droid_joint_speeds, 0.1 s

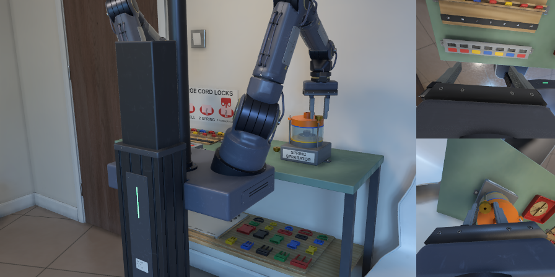R joints -29 18 -33 104 -12 61 152, 426 -248 174, 0 0 -100, -51 86 0, 35. L joints 11 0 -16 105 -19 66 -20, 332 416 197, 0 0 -100, 0 -100 0, 110. Torso joints 479. Base. Camera -914 -741 442, 78 57 -24, 58 -81 -2

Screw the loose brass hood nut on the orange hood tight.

[0.33, -0.08, 0.39, 0.01, -0.11, 0.02, -2.02, 0.62, 0.00, 0.00, 0.00, 0.00, 0.00, 0.00, 0.00, 0.00, 0.000, 0.000, 0.000, 0.00]
